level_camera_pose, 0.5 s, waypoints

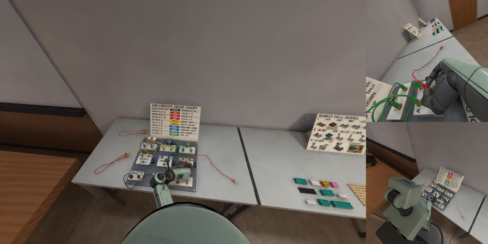R 23 826 441, 16 52 84, 95 16 -28, 0, tips 21 42 128, 24 68 131, 8 54 76, -13 52 67. Base. Head 3 44. Camera 889, 0 70 72, 100 0 0
R506706360516552584595516472000t500500500i500500500m500500500r500500500 B500500500 E500500

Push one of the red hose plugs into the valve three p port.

R506707360516552584595516472000t502518491i504483489
